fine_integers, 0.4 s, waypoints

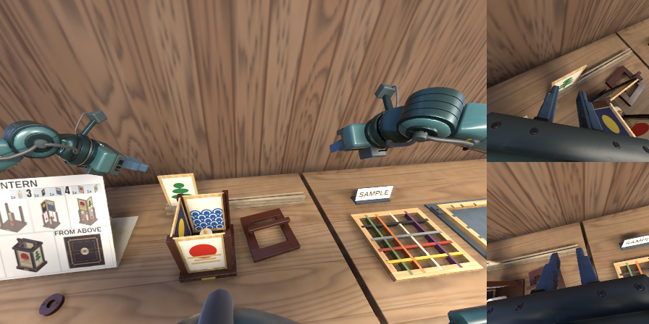R 482 -309 355, 70 0 -71, 0 -100 -1, 28. L 549 240 293, 51 -47 -72, -68 -74 0, 30. Base. Camera 115 -10 609, 79 -9 -60, -11 -99 0
48164,-30898,35467,-29043,39,-11842,2803,54907,24038,29275,25060,-9744,10024,3037,0,0,0

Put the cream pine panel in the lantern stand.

48172,-30899,35458,-29039,36,-11838,2803,59042,19670,25348,21084,-14914,8309,3037,-23,26,5
